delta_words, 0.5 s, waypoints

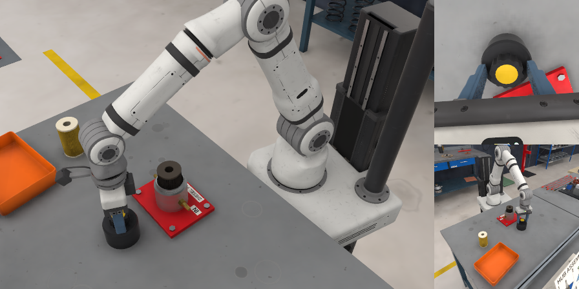R -212 776 592, -1 100 0, -27 0 96, 58. Base. Camera 846, 0 69 73, 100 0 0

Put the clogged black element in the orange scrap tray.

R right 6 up 62 away 6 tipaway 0 open 27
